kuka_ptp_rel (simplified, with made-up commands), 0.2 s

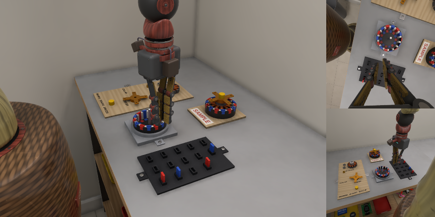R joints -14 -2 37 116 2 29 68, 417 98 101, 0 1 -100, 83 56 1, 14. Torso joints 261. Camera 335 -479 471, 13 85 -51, 99 -16 -1

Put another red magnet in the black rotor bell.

PTP_REL {A1 7.67, A2 -1.39, A3 0.38, A4 1.78, A5 -0.06, A6 -0.67, A7 0.04}
